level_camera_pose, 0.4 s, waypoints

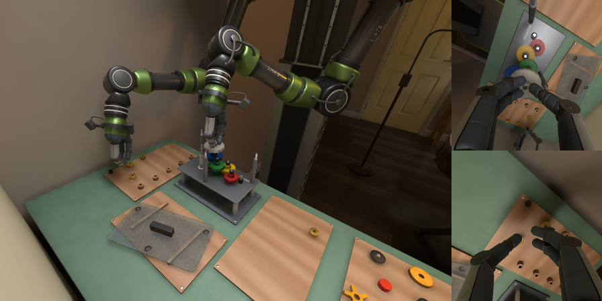R -309 392 547, -10 99 8, -8 -9 99, 15, tips 0 -17 146, 12 15 147, -12 16 147. L -16 279 494, 1 100 1, -27 1 -96, 5, tips 0 12 145, 12 -10 146, -12 -11 146. Base. Camera 459, 3 53 85, 100 -6 0
R423598387490599508492491599015t500500500i500500500m500500500 L496570374501600501473501404005t500500500i500500500m500500500 B500500500

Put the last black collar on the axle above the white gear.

R409604388489599508494491599015m500499501 L487570381501600501470501404000t500486494i500511495m500512495
